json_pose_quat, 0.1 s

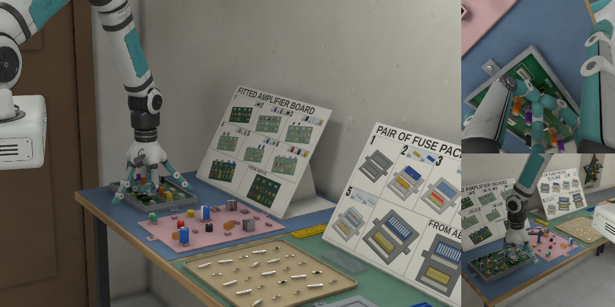R 406 385 25, 0 1 -100, -32 95 1, 3, tips 0 -8 132, 104 -34 137, 7 8 133, -7 8 133, -107 -35 134. Base. Camera 214 -1444 650, 21 94 -27, 98 -22 0
{"arm": {"position": [0.406, 0.385, 0.025], "rotation": [0.001, 0.161, -0.987, -0.003], "gripper": 0.003, "thumb": [0.000, -0.008, 0.132], "index": [0.104, -0.034, 0.137], "middle": [0.007, 0.008, 0.133], "ring": [-0.007, 0.008, 0.133], "little": [-0.107, -0.035, 0.134]}, "base": [0.000, 0.000, 0.000]}

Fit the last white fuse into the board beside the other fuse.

{"arm": {"position": [0.405, 0.384, 0.022], "rotation": [0.002, 0.165, -0.986, -0.003], "gripper": 0.000, "thumb": [0.000, -0.007, 0.131], "index": [0.108, -0.035, 0.134], "middle": [0.005, 0.007, 0.131], "ring": [-0.004, 0.007, 0.131], "little": [-0.108, -0.035, 0.134]}}
